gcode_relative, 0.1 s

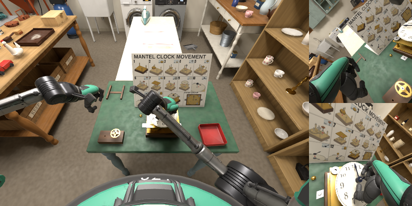R 416 -43 980, 1 1 -100, 74 -67 0, 17, tips 17 25 107, 17 69 108, 6 43 74, -10 40 66, -22 39 59. L 426 252 1032, 0 1 -100, -97 25 0, 17, tips 18 -25 106, 17 -69 107, 6 -43 74, -10 -40 66, -22 -39 60. Base. Head 0 52. Camera 77 0 1489, 62 0 -78, 0 -100 0

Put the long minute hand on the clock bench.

T1 G91 G1 X0.0 Y0.0 Z0.0 A0.0 B0.0 C0.0 S9.9
T1 M100 (thumb) 0.0 2.5 0.0
T1 M100 (index) 0.0 -2.6 0.0
T2 G91 G1 X0.0 Y0.0 Z0.0 A0.0 B0.0 C0.0 S17.4
